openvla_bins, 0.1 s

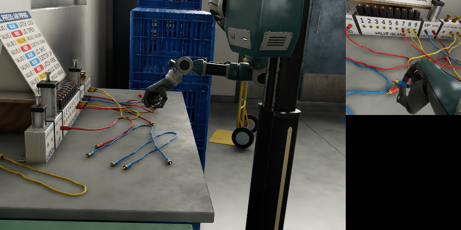R -81 -21 1603, -13 97 -19, -94 -6 33, 1, tips 18 34 106, 18 57 108, 7 45 63, -10 43 56, -22 41 51. Base. Camera 492, 5 -96 -28

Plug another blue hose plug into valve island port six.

119 128 126 129 148 136 1 128 130 126 129 126 126 128 128 128 128 128 128 128 128 128 128 128 128
